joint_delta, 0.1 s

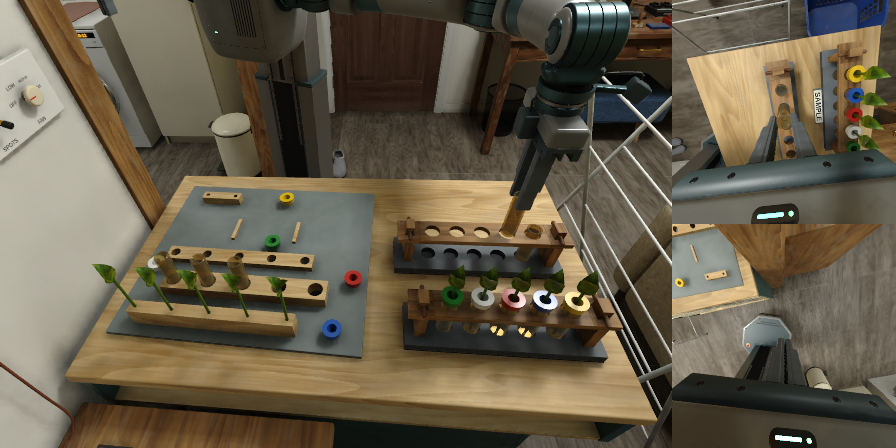R joints 126 38 -85 128 129 -93 92, 373 -141 1260, 0 0 -100, 0 -100 0, 2. L joints 80 86 -70 68 85 -99 -89, 438 806 1054, 0 0 -100, 94 34 0, 25. Torso joints 751. Base. Camera 998 744 1485, -62 -33 -71, -43 90 -5

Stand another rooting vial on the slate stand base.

R500500500500500500500504 L473505486505515538503476 B500500500
